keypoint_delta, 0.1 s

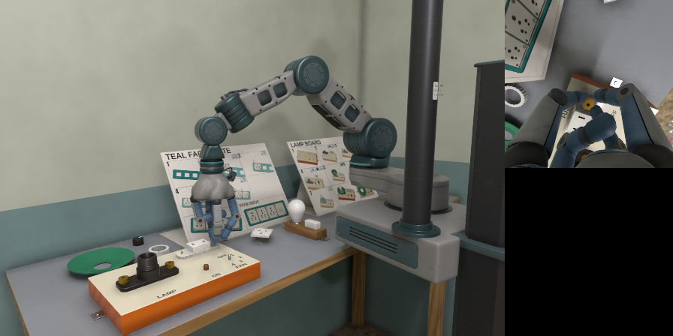R -103 300 849, 0 100 -1, 30 0 -95, 15, tips 0 -18 160, 24 0 157, 0 15 158, 23 0 99. Base. Camera 374, 0 15 99, 100 2 0

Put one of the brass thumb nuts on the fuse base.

R501504500504500486495500513t500505498i500500500m500491496r500500500 B500500500
